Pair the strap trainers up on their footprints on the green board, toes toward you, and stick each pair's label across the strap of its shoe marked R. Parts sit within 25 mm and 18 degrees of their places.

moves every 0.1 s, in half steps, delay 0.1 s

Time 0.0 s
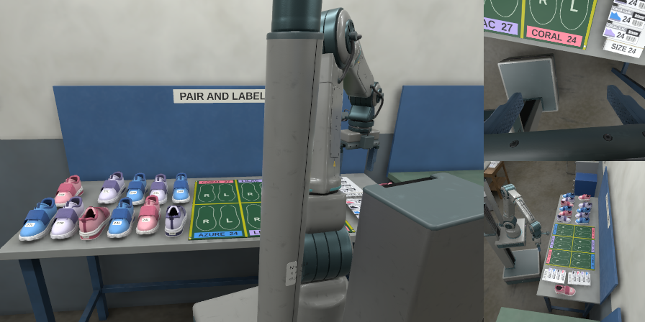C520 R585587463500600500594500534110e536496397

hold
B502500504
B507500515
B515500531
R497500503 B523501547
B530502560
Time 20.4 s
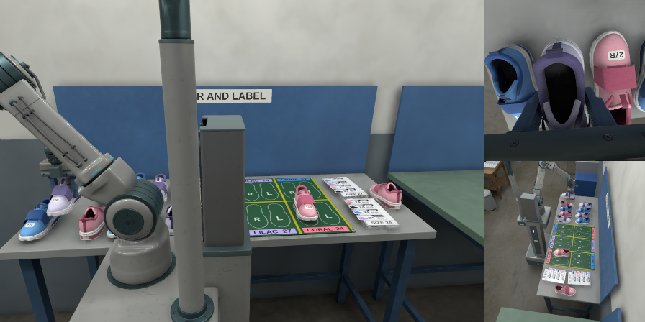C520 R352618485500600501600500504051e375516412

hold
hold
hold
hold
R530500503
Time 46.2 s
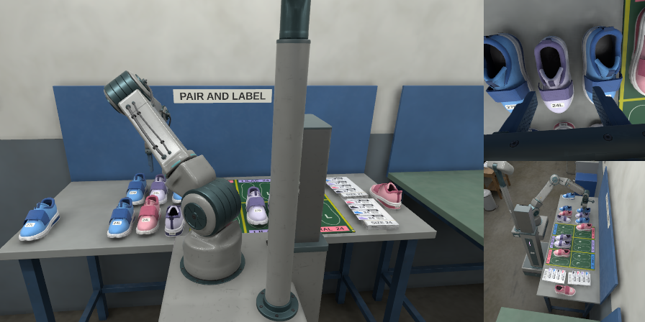C520 R418618540501600501600499506072e423528457

hold
hold
hold
R500518508
R500540516500498502500
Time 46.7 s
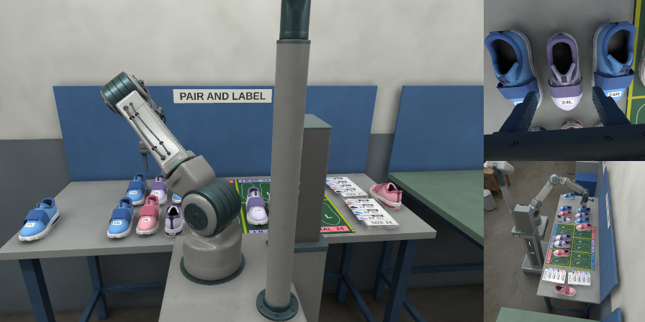C520 R415618539500600500600500506072e421528456

R500562516
R499572512
R499578506
R500576502
R500562500
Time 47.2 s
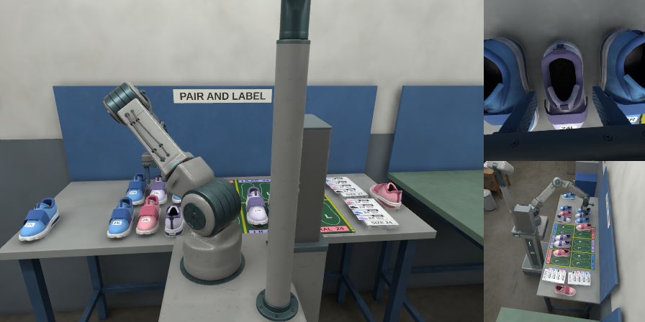C520 R415634542500600500600500507072e420536462

R498542498500500500466
R500526500
R500514500
hold
hold
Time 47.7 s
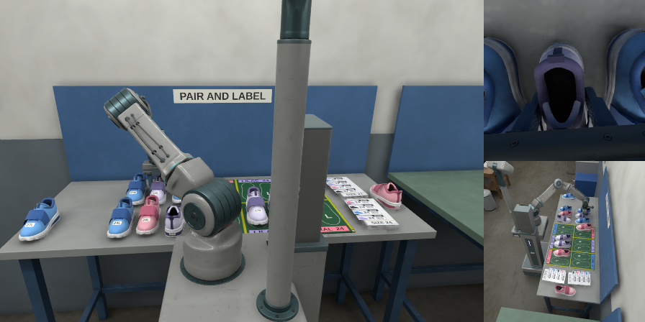C520 R415641542500600500600500507052e418540465

hold
R500506498e496504499
R500478498
R500444498
R502398500
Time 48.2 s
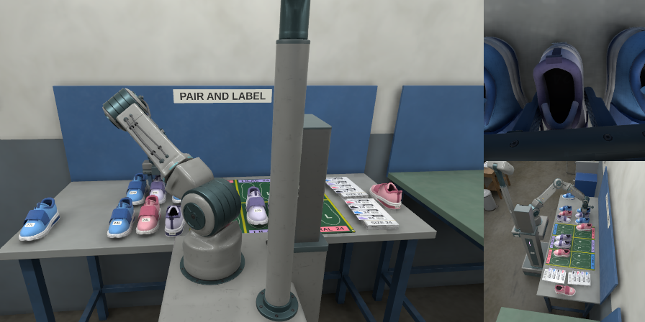C520 R415639542500600500600500507051e418540464

R502378498
R500394500
R500424500
R500462500
hold
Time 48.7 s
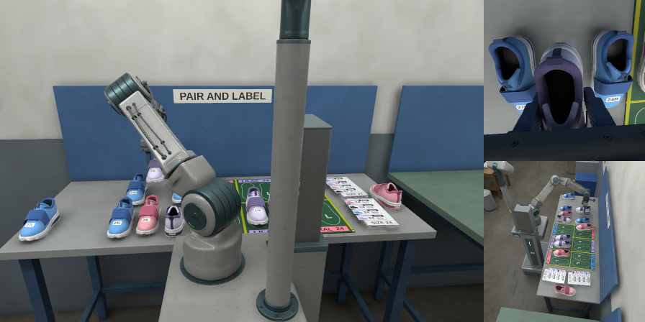C520 R415615542499600500600501507050e423529458

hold
hold
R528500504e503498503
R559498509e515492507
R597498513
R617498516
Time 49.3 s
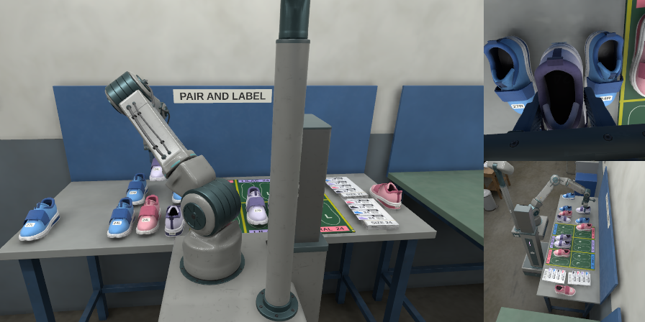C520 R420615543500600500600500508050e424528459

R629498518
R631496519
R633498519e548494533
R631498519
R631498519
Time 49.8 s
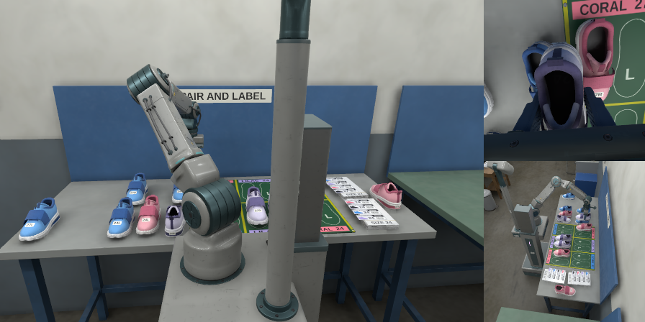C520 R452614548499600500600501507050e436524466

R631498517500498498500
R631496517
R629498518
R631498519e562516543
R631498519e564522543
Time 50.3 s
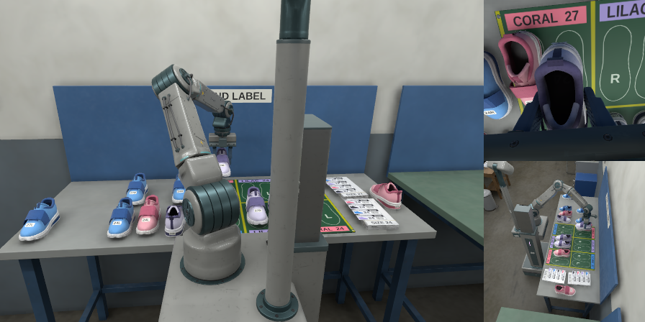C520 R485614552500600500600500508050e451525476

R631498519e571524540
R631498519e577526540
R631500517e580530538
R625506518e580536536
R593538513e561540532
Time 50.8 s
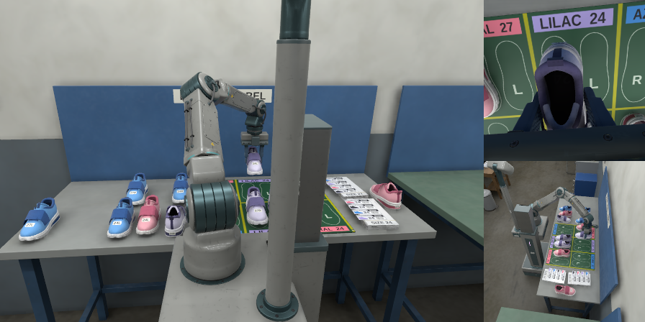C520 R518614557500600500600500508050e470531487

R556572508e537544529
R520596504e515544526
R504598501e505542524
R500582500e500534518
R498562500e501528515
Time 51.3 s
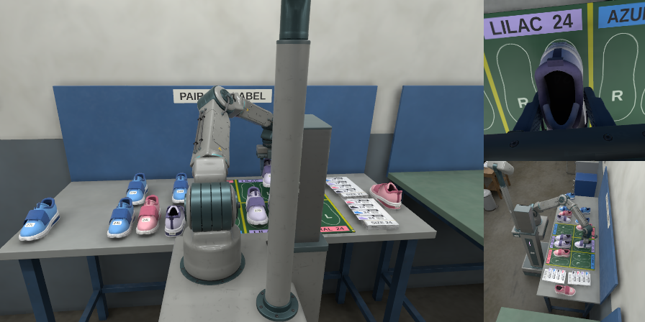C520 R532631559500600500600500508050e479542495

R500542500e500520508
R500528500502500500515
hold
R498514498
hold
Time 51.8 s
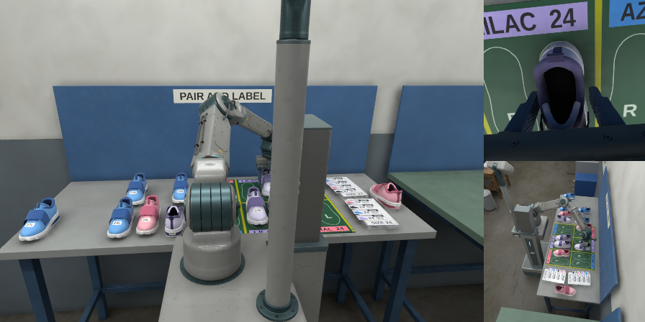C520 R531642559500600500600500508065e480547497

hold
hold
hold
R500472500
R500442500
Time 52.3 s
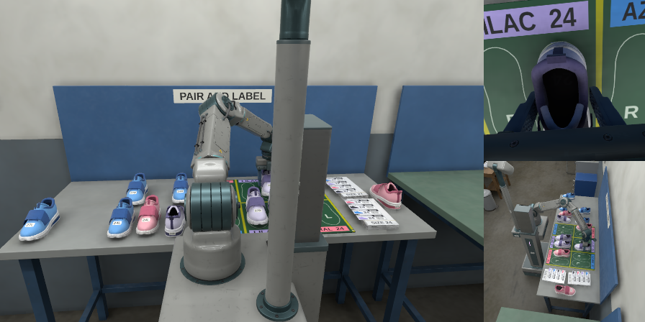C520 R531642559500600500600500508065e479546497

R494414499
R482406496500500500508
R448420493
R410442488e436456467
R379470483e418462465
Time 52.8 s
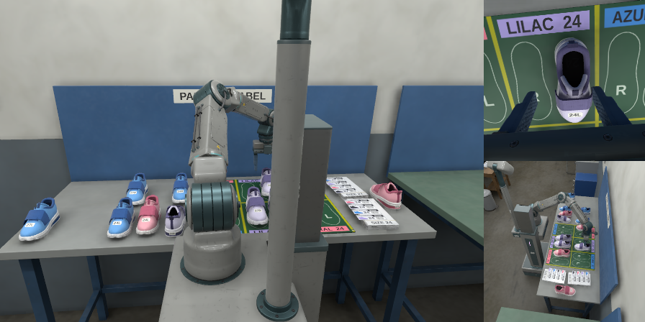C520 R525622558500600501600500508073e476536491

R369488481e414468462
R367498481
R367498481498502500500
R365498480
R365498480
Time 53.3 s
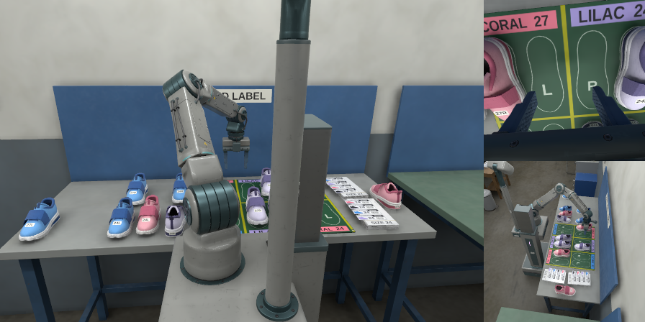C520 R492619553500600500600500508073e456528481

R365500480
R365498480e433496459
R365498480e435502461
R365498480e439504462
R367498481500502502500e447504464
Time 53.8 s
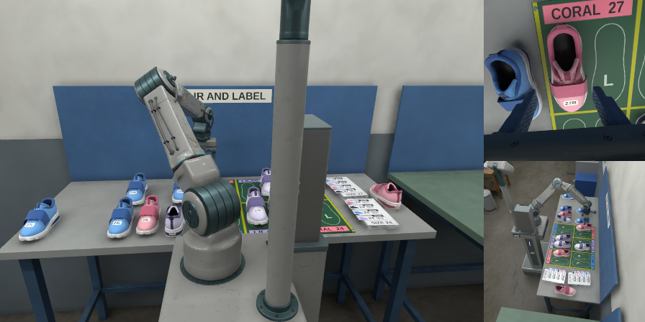C520 R458619548501600500600499508073e439526470

R367498481e448510466
R367498483
R365498482500500500500
R367498481
R367500481
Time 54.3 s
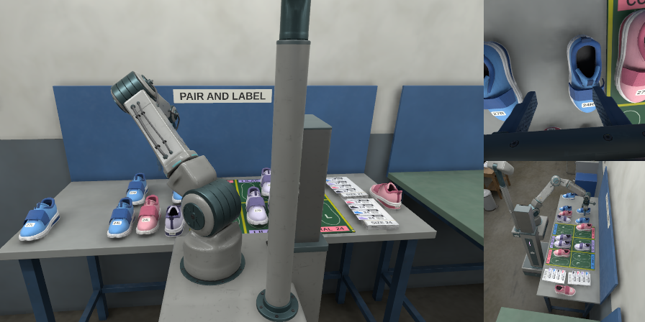C520 R424618544500600500600500506073e426528461

R369498481
R377498483500502500500
R403498487e465530490
R433500489e475524494
R468500495e488512499
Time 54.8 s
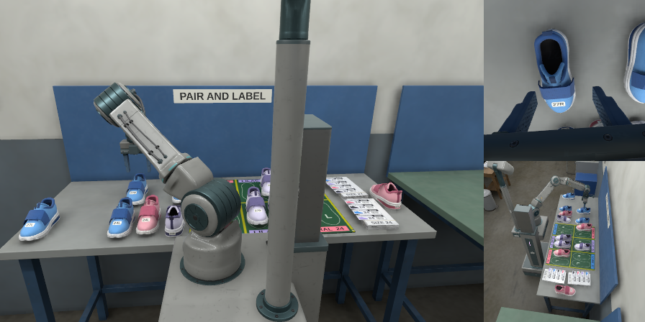C520 R395618539501600500600499506073e416535456

R490498500e498504502
hold
hold
hold
R500518510
R500538518500498502500
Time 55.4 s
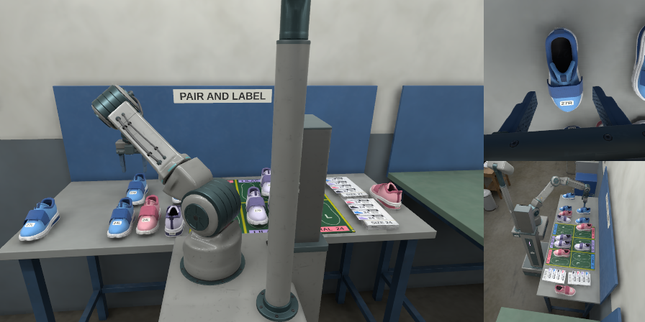C520 R392618539500600500600500506073e414537456

R500560520
R499570514
R499578504
R500578502
R500562500
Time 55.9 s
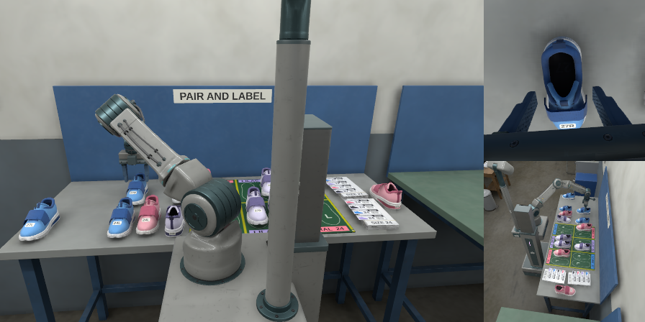C520 R392632543500600500600500506073e413544461

R500544500500500500466
R498524500
R500514500
hold
hold
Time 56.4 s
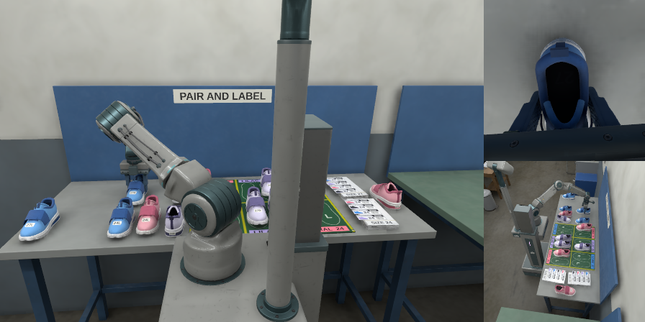C520 R392641543499600500600501506055e412549463

hold
R502506498
R502480498e498494491
R502444498e501478486
R500400500
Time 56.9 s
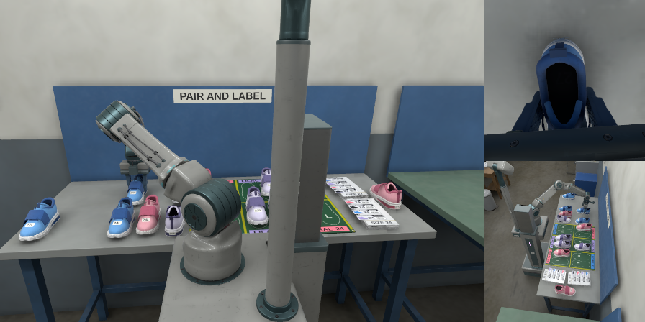C520 R392641543499600500600501506051e412548463

R502378500
R502394498
R500422498
R498462498
R500486502
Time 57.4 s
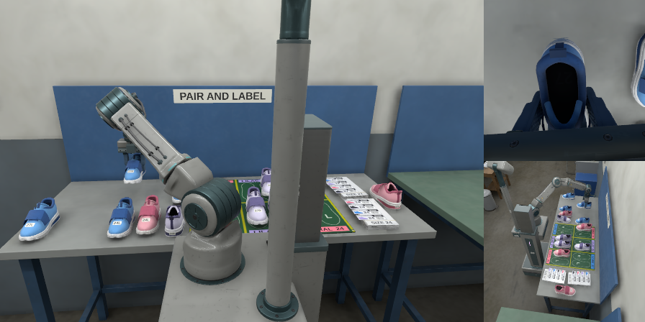C520 R392617542500600500600500506051e416538459

hold
R500500500
hold
hold
R530498503
R562498506
